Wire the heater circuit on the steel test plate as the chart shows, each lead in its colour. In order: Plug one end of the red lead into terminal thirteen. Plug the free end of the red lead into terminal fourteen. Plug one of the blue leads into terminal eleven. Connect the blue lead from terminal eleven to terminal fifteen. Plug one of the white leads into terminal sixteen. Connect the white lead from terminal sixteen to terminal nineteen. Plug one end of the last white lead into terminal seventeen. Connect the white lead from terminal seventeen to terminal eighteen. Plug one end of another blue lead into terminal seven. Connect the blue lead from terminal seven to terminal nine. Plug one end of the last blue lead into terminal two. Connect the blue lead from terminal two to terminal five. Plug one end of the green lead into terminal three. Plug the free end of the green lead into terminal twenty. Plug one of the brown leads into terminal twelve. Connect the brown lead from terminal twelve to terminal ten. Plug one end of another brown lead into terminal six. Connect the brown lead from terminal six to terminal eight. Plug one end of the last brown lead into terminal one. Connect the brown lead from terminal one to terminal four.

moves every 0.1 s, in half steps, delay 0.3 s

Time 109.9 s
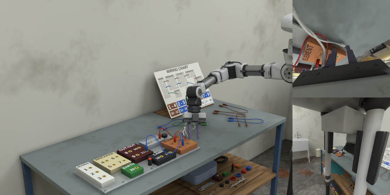C518 R558689657497593463600504502031e620623746

R498506498
R500504500
R500502500
R500500500500500500500
R502500500500500500490
R502496502500492502500
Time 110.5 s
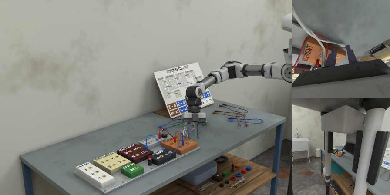C518 R558689657498593464600503502032e620623746

R500490502498482504500e502496502
R500486504496470508500e504498504
R502486506494456510500e504502504
R502490508492446514500
R500492508492442516500
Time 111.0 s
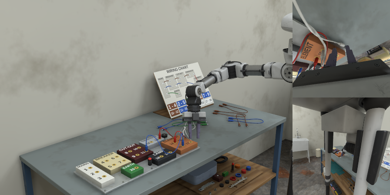C518 R559687658500593462599506514022e620622746

R502498506492444514500
R502502504494446514500
R502504502494456512500
R502504502496468508500e496504494
R502504502498482504500
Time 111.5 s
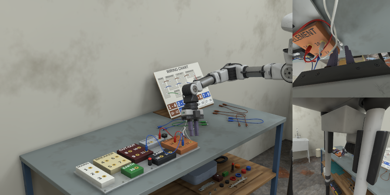C518 R559685659509590457579520559022e621627746

hold
hold
hold
hold
hold
